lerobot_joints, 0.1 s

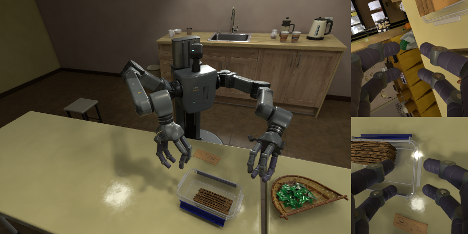R joints -23 137 14 72 -41 68 -46, 723 -425 181, 36 6 -93, -68 -67 -30, 42, tips 22 -31 176, 22 30 176, -22 30 176, -22 -30 176. L joints 97 9 -79 54 105 -41 -33, 910 -168 186, 49 -76 -44, -1 50 -87, 28, tips 22 24 176, 22 -23 176, -22 -23 176, -22 23 176. Torso joints 318. Camera 1279 -617 799, -78 28 -55, 37 93 -5
{"right_j1.pos": -23.3, "right_j2.pos": 136.5, "right_j3.pos": 14.5, "right_j4.pos": 72.5, "right_j5.pos": -41.1, "right_j6.pos": 68.1, "right_j7.pos": -45.5, "right_grip.pos": 28, "right_thumb_x.pos": 22.1, "right_thumb_y.pos": -30.8, "right_thumb_z.pos": 176.0, "right_index_x.pos": 22.1, "right_index_y.pos": 30.1, "right_index_z.pos": 176.0, "right_middle_x.pos": -22.1, "right_middle_y.pos": 30.1, "right_middle_z.pos": 176.0, "right_ring_x.pos": -22.1, "right_ring_y.pos": -30.1, "right_ring_z.pos": 176.0, "left_j1.pos": 96.6, "left_j2.pos": 9.3, "left_j3.pos": -79.3, "left_j4.pos": 54.1, "left_j5.pos": 105.1, "left_j6.pos": -40.9, "left_j7.pos": -33.3, "left_grip.pos": 18, "left_thumb_x.pos": 22.1, "left_thumb_y.pos": 23.6, "left_thumb_z.pos": 175.6, "left_index_x.pos": 22.1, "left_index_y.pos": -23.2, "left_index_z.pos": 175.6, "left_middle_x.pos": -22.1, "left_middle_y.pos": -23.2, "left_middle_z.pos": 175.6, "left_ring_x.pos": -22.1, "left_ring_y.pos": 23.2, "left_ring_z.pos": 175.6, "t1.pos": 318.4}

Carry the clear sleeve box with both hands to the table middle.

{"right_j1.pos": -23.2, "right_j2.pos": 136.8, "right_j3.pos": 14.6, "right_j4.pos": 72.0, "right_j5.pos": -40.8, "right_j6.pos": 68.7, "right_j7.pos": -45.6, "right_grip.pos": 28, "right_thumb_x.pos": 22.1, "right_thumb_y.pos": -31.0, "right_thumb_z.pos": 176.3, "right_index_x.pos": 22.1, "right_index_y.pos": 30.4, "right_index_z.pos": 176.1, "right_middle_x.pos": -22.1, "right_middle_y.pos": 30.4, "right_middle_z.pos": 176.1, "right_ring_x.pos": -22.1, "right_ring_y.pos": -30.4, "right_ring_z.pos": 176.1, "left_j1.pos": 97.0, "left_j2.pos": 9.2, "left_j3.pos": -79.1, "left_j4.pos": 53.8, "left_j5.pos": 105.2, "left_j6.pos": -41.3, "left_j7.pos": -33.3, "left_grip.pos": 18, "left_thumb_x.pos": 22.1, "left_thumb_y.pos": 23.6, "left_thumb_z.pos": 175.6, "left_index_x.pos": 22.1, "left_index_y.pos": -23.3, "left_index_z.pos": 175.3, "left_middle_x.pos": -22.1, "left_middle_y.pos": -23.3, "left_middle_z.pos": 175.3, "left_ring_x.pos": -22.1, "left_ring_y.pos": 23.3, "left_ring_z.pos": 175.3, "t1.pos": 293.1}
